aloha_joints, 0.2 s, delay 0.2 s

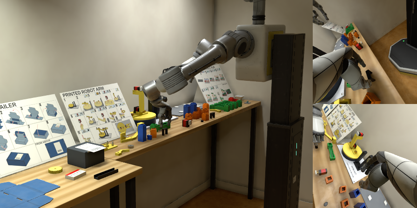R joints 71 61 -83 137 40 -62 70, 529 -86 251, 0 0 -100, 82 57 -1, 28, tips 15 29 134, 26 73 135, 7 73 135, -11 44 71. L joints 22 67 -45 121 88 -55 -48, 451 268 60, 0 0 -100, 0 100 0, 30, tips 13 -19 134, 16 -83 135, 7 -47 81, -11 -43 71. Torso joints 811. Base. Camera -759 2057 604, 57 -80 -20, -82 -58 0
[0.384, 1.168, -0.791, 2.104, 1.528, -0.957, -0.844, 0.29, 0.013, -0.019, 0.134, 0.016, -0.083, 0.135, 0.007, -0.047, 0.081, -0.011, -0.043, 0.071, 1.238, 1.062, -1.450, 2.395, 0.702, -1.077, 1.221, 0.27, 0.015, 0.029, 0.134, 0.026, 0.073, 0.135, 0.007, 0.073, 0.135, -0.011, 0.044, 0.071, 0.811, 0.000, 0.000, 0.000]

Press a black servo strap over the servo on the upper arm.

[0.379, 1.148, -0.802, 2.074, 1.520, -0.951, -0.867, 0.29, 0.014, -0.019, 0.134, 0.016, -0.082, 0.135, 0.007, -0.047, 0.081, -0.011, -0.043, 0.072, 1.238, 1.063, -1.449, 2.397, 0.702, -1.077, 1.221, 0.27, 0.015, 0.028, 0.134, 0.026, 0.072, 0.135, 0.007, 0.073, 0.135, -0.011, 0.044, 0.071, 0.811, 0.000, 0.000, 0.000]
